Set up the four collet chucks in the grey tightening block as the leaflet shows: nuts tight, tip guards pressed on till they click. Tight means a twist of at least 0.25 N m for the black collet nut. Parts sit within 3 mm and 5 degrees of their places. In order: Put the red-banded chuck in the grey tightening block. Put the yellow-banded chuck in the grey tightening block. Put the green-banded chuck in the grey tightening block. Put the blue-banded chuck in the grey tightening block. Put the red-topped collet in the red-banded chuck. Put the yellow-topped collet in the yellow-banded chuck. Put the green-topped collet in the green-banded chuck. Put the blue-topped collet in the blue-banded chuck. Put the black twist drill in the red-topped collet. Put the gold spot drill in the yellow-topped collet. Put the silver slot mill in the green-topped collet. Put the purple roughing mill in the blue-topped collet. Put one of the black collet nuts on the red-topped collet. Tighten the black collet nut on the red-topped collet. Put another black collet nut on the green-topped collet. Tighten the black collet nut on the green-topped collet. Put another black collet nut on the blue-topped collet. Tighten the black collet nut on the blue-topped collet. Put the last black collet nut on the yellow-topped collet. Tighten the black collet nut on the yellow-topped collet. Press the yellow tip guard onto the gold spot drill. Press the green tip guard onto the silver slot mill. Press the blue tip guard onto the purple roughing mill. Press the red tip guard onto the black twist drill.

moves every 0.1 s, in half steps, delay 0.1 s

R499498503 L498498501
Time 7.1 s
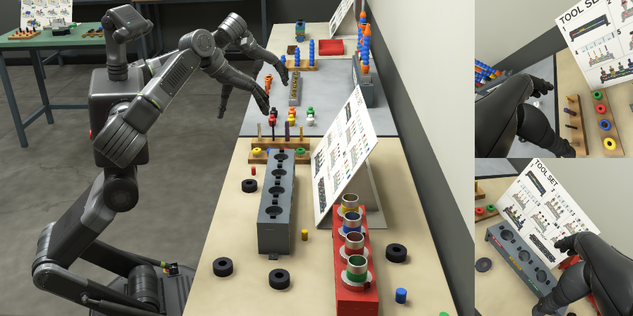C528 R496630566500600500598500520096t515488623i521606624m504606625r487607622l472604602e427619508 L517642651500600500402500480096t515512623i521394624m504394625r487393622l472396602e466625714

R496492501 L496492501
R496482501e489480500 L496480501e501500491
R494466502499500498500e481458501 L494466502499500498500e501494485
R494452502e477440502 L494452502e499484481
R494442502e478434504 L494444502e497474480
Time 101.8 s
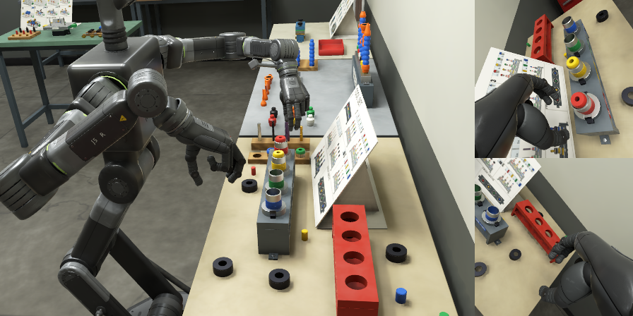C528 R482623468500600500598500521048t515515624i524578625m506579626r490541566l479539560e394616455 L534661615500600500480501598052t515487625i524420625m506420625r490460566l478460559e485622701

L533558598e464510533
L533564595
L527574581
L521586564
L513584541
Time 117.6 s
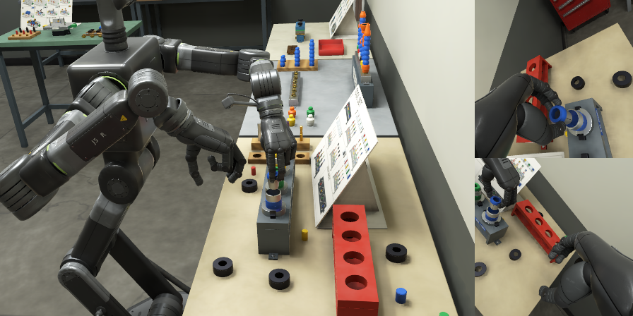C528 R482623468500600500598500521048t515515624i524578625m506579626r490541566l479539560e394615455 L513656526500600500480500598024t515474624i524434626m505435625r489457556l478458551e505619629

L495542505498500500500
L498534502
L500524502
L498516502
L498508502
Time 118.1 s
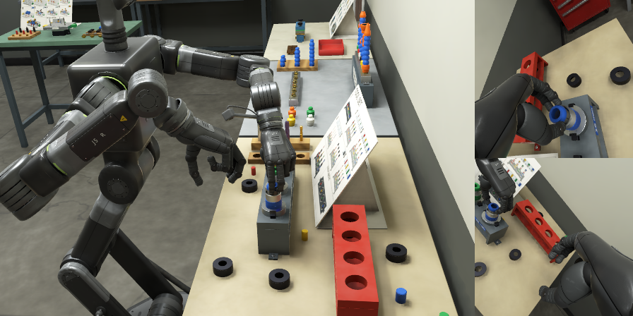C528 R482623468500600500598500521048t515515624i524578625m506579626r490541566l479539560e394615455 L513665526500600499480501598024t515474624i524434626m505435625r489457556l478458551e504624629

hold
hold
hold
Lt500492499i499505499m500504499
Lt500501500i500501500m500501500
Li500499500m500499500
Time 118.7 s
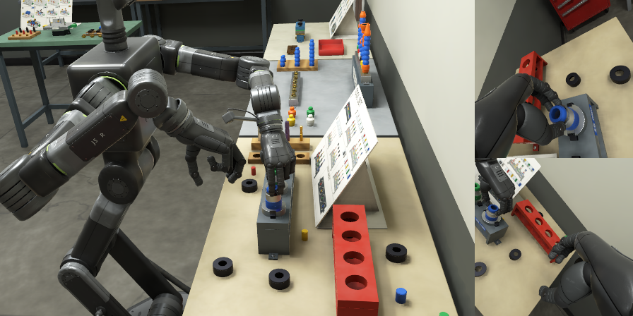C528 R482623468500600500598500521048t515515624i524578625m506579626r490541566l479539560e394615455 L513666526500600499480501598026t515475625i524434626m505435625r489457556l478458551e504624629

Lt500501500i500498500m500498500
Lt500501500i500497500m500497500
Lt500502500i500497500m500497500
Lt500505500i500493500m500491500r500500503l501502502
Lt500504500i500495500m500493500r500501504l501502503
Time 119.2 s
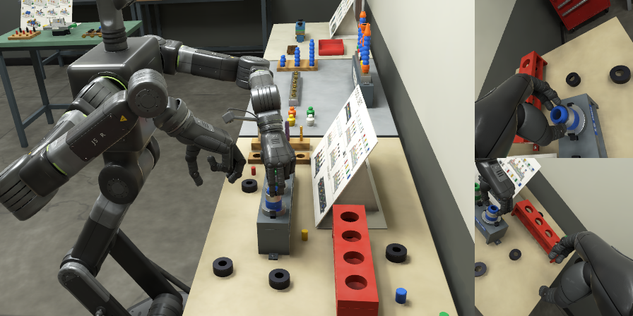C528 R482623468500600500598500521048t515515624i524578625m506579626r490541566l479539560e394615455 L513666526500600499480501598032t515478624i524430626m505431625r489457556l478458551e504624629

Lm501496500r501503504l501502506
Lr500501505
Lr500501505
L498496502r500499503l500500502
L498494502r500500502l500500502
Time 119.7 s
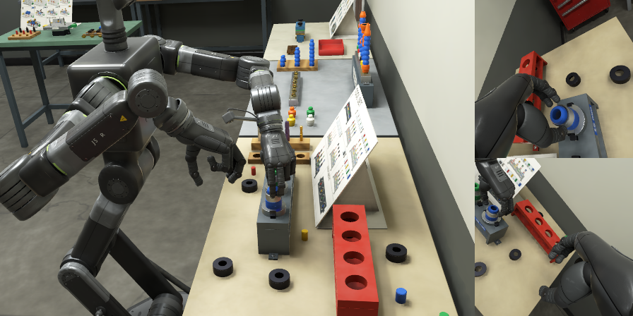C528 R482623468500600500598500521048t515515624i524578625m506579626r490541566l479539560e394615455 L513666526500600499480501598041t514481624i524426626m506425625r490460564l479461558e504624629

L498490502r500500502
L499478504
L499458506
L501450524500502500500e508468515
L501458552500506500500
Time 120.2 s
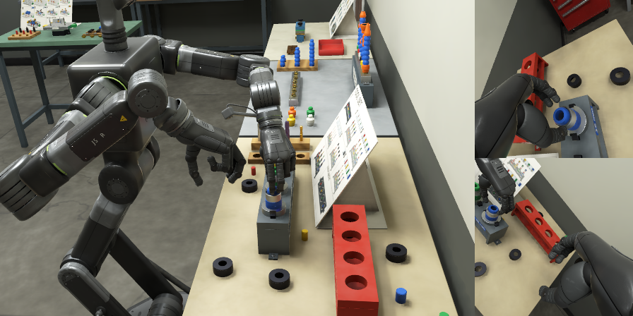C528 R482624468500600500598500521048t515515624i524578625m506579626r490541566l479539560e394615455 L513660528500600499480501598041t514481624i524426626m506425625r490460566l479461559e505621631

L503472584500508500500
L504484608500510500500
L506490620500512500500
L504494623502514502500
L504494621502514502500e486502607
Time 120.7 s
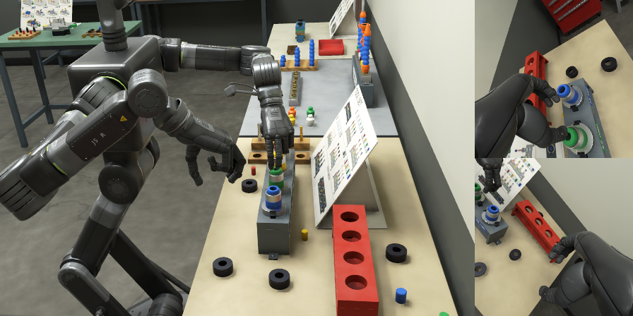C528 R482623469500600500598500521048t515515624i524578625m506579626r490541566l479539560e394615455 L514655553500600498489502599041t514481624i524426626m506425625r490460566l479461559e506621654

L504496623502514500500e480498606
L504496625502514500500
L504500625502514502500
L506502624500514502500
L506506622500514502500
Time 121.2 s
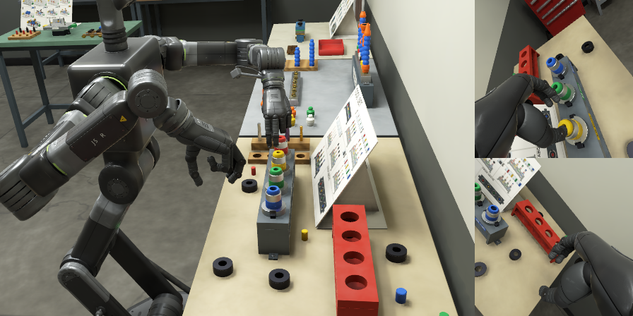C528 R482623468500600500598500521048t515515624i524578625m506579626r490541566l479539560e394616455 L515655580500600499499501600041t514481624i524426626m506425625r490460566l479461559e499622681

L506510624502512500500
L504514623502512500500e443498584
L504518623502514502500e440496579
L506520620500514502500
L506522620500512502500
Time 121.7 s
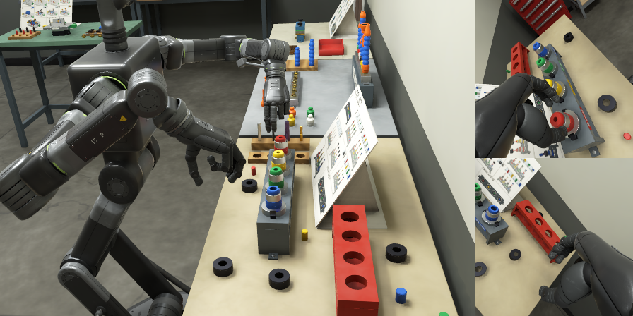C528 R482623468500600500598500521048t515515624i524578625m506579626r490541566l479539560e394616455 L517658610500600500511500599041t514481624i524426626m506425625r490460566l479461559e484622702

L506526620500512500500
L506528620502512500500
L506530618502514500500
L506532618502514502500
L505532616500512502500e456486530
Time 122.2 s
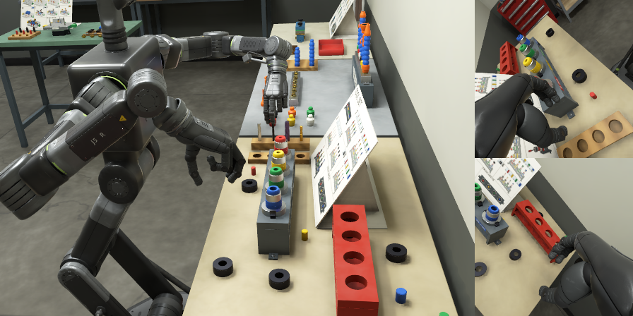C528 R482623468500600500598500521048t515515624i524578625m506579626r490541566l479539560e394616455 L518665639501600500521500598041t514481624i524426626m506425625r490460566l479461559e469622714

L507530614500512500500
L506528608500512500500
L504532590502510500500
L502534562502506500500
L502528534
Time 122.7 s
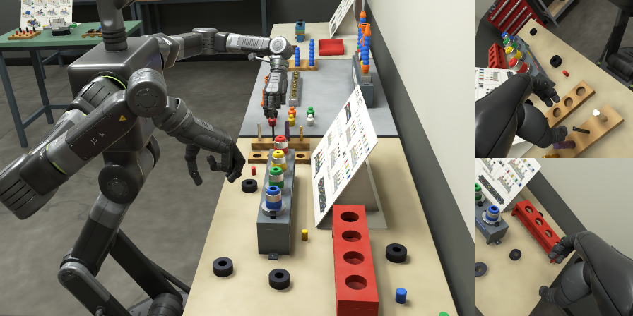C528 R482623469500600500598500521048t515515624i524578625m506579626r490541566l479539560e394616455 L520674665500600500531500595041t514481624i524426626m506425625r490460566l479461559e461620719

L502516514500502502500
hold
hold
hold
hold
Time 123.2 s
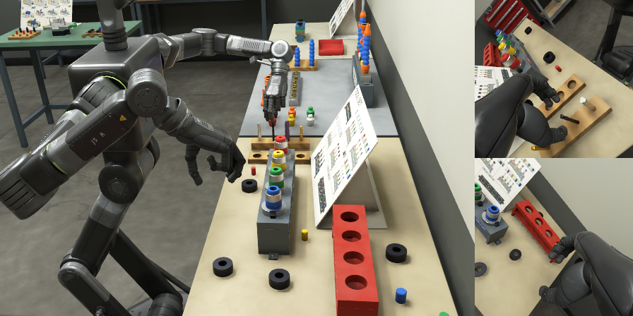C528 R482623469500600500598500521048t515515624i524578625m506579626r490541566l479539560e394616455 L520676667500600500531500595041t514481624i524426626m506425625r490460566l479461559e461621719

hold
L502498500
L502498498
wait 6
L502516500t501494500i500507500m500505500
L502534500
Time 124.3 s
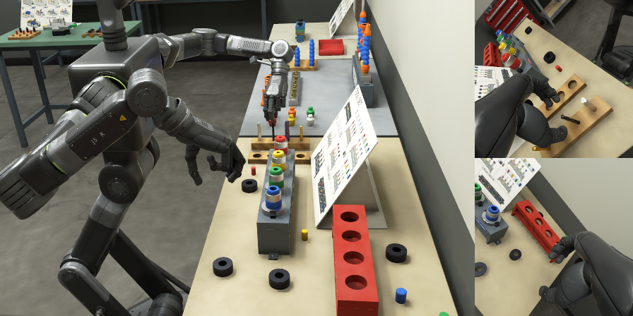C528 R482623468500600500598500521048t515515624i524578625m506579626r490541566l479539560e394616455 L520677667500600500531500595038t515480624i524427626m506427625r490460566l479461559e462621718

L502544502t500495500i500507500m500505500
L502538502t500496500i500507500m500505500
L502522500t500496500i500507500m500505500
L500508500t500495500i500507499m500505500
Lt500495500i500507499m500505500
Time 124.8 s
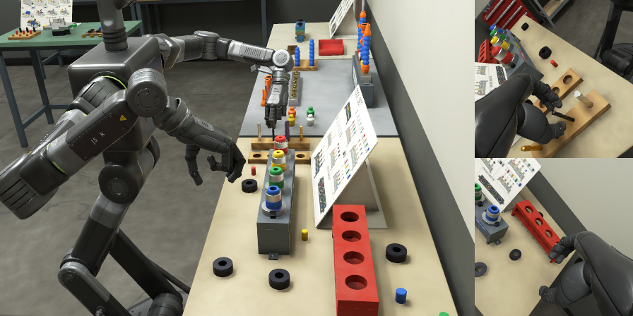C528 R482623469500600500598500521048t515515624i524578625m506579626r490541566l479539560e394616455 L520684667499600500531501595020t515472625i524439626m506435625r490460566l479461559e463624718

Lt500495500i500506500m500505500
Lt500495500i500505500m500505500
Lt500495500i500506500m500505500
Lt500495500m500506500
Lt500495500m500506500
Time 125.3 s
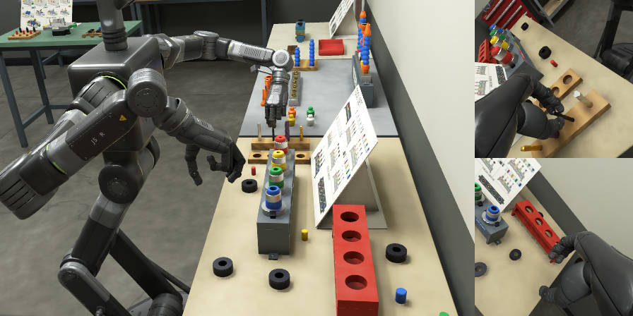C528 R482623468500600500598500521048t515515624i524578625m506579626r490541566l479539560e394616455 L520684667500600500531500595003t515464625i524448626m506443626r490460566l479461559e462623718

Lt500495500m500506500
Lt500498499i499501499m500501499
Lt500494498i499503499m500502498r500500499l500500499
Li499504499m499503498r500500497l501500497
Li499503499
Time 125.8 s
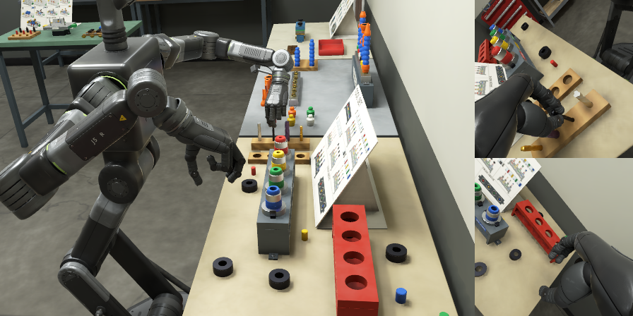C528 R482623468500600500598500521048t515515624i524578625m506579626r490541566l479539560e394616455 L520684667500600500531500595000t516462624i524450625m506446625r490460565l479461558e462623718

Lt500496499r500500497l501500497
Li500501500r500500497l500499498
Lr500499498
Lt499497499
hold
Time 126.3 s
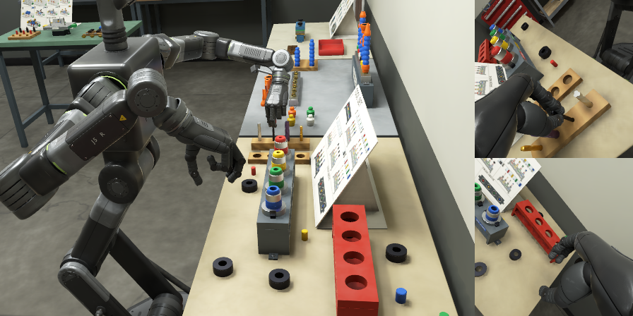C528 R482623468500600500598500521048t515515624i524578625m506579626r490541566l479539560e394616455 L520684667500600500531500595000t516461624i524451625m506446626r490459561l479460555e462623718

hold
L500480500
L502458500
L502432498
L501418490500498500500t499495498i500502499r500500499
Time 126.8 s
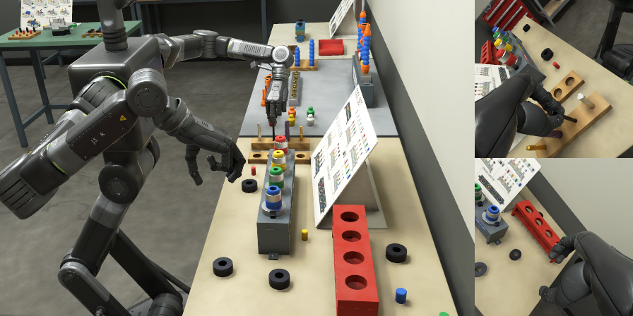C528 R482623469500600500598500521048t515515624i524578625m506579626r490541566l479539560e394616455 L520677667500600500531500595000t515462624i524451625m506446625r490459561l479460555e462622718

L501410466500492500500
L502416441500486500500m500504499e514480496
L505428417500482500500t499496499i499501500l500500499
L505440402500478500500t499497499
L504448397500476500500
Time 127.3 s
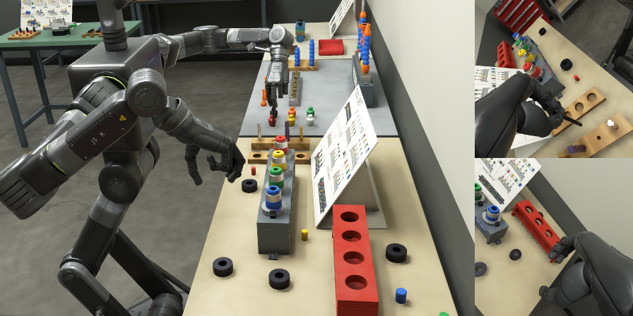C528 R482623468500600500598500521048t515515624i524578625m506579626r490541566l479539560e394616455 L521658651500600500520500598000t515461624i523452625m506446626r490459560l478460554e466618716

L504450397500476500500
L505450399498476500500
L505448399498476500500
L505448399498476500500e557484456
L505450399500476500500e558478452
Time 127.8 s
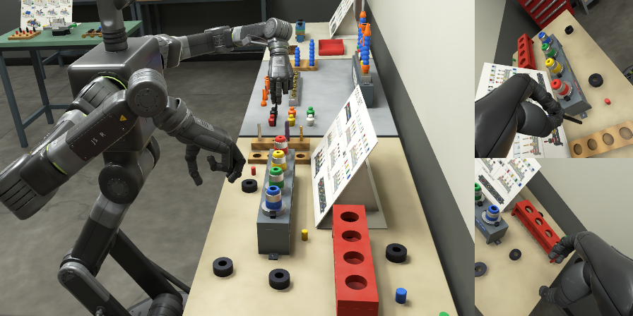C528 R482623468500600500598500521048t515515624i524578625m506579626r490541566l479539560e394616455 L522646626500600500499500600000t515461624i523453625m506447626r490459560l478460554e479617708

L505450400500476500500
L504454407500478500500
L504460421498482498500
L502470439498486498500t498496499m500504498
L501490462498490498500r500499499
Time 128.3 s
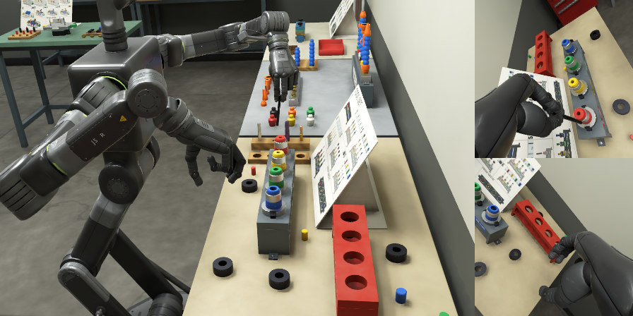C528 R482624468500600500598500521048t515515624i524578625m506579626r490541566l479539560e394616455 L523636604500600500483500598000t515461624i523453625m506447626r490459560l478460554e491612695

L499506478500494500500
L499510492
L500504498
hold
hold
